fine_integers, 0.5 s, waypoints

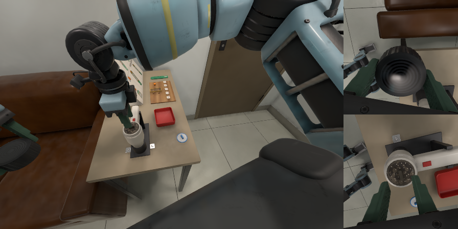R 475 3 982, -1 0 -100, 97 -24 0, 34. L 451 259 1007, 0 1 -100, 87 -49 0, 68. Base. Head -23 48. Camera 202 -31 1263, 62 -27 -74, -40 -92 0
47478,297,98162,-24698,-19414,106,3447,45124,25902,100672,-27023,-15875,-50,6772,0,0,0,-4071,8308

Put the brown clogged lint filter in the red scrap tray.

47557,465,94851,-24793,-19284,98,2447,45140,25906,100675,-27025,-15877,-49,5826,0,-3,1,-4069,8309
